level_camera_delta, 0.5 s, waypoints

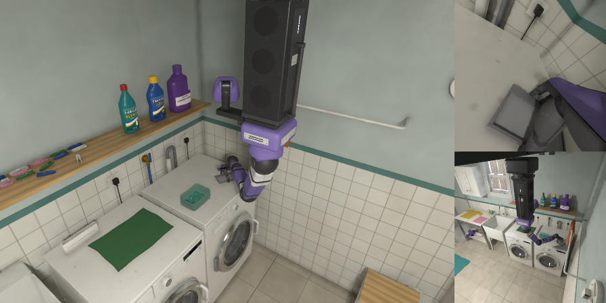R -19 1162 1595, -2 100 3, -31 -3 95, 93, tips 2 -9 118, 22 99 121, 4 116 117, -12 94 120, -28 112 91. Base. Camera 2027, 0 51 86, 100 0 0

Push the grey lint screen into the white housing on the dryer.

R528502504499543499493t500503500i499497501m500500500r500495501l500500500
